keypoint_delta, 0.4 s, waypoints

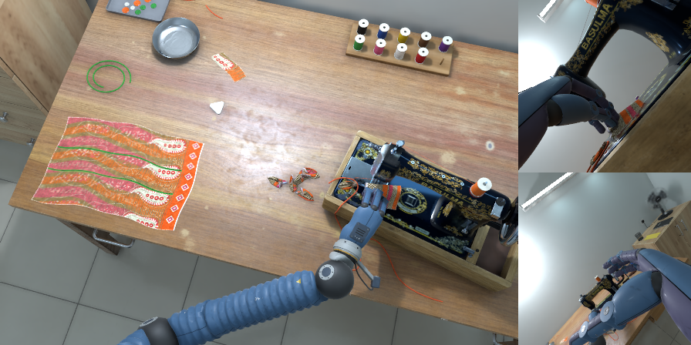R 271 841 -171, -38 6 92, 93 0 38, 116, tips 15 -27 139, 23 111 142, 6 111 142, -11 111 137. L 250 1230 378, 27 59 76, -40 79 -47, 0, tips 15 -39 143, 23 -46 142, 6 -45 143, -10 -42 138. Camera 1337, -2 94 34, 100 2 0

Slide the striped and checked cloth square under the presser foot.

R500500500500500500500500500 L481498476511502495509502496t501489499i498507497m500504498r500499500
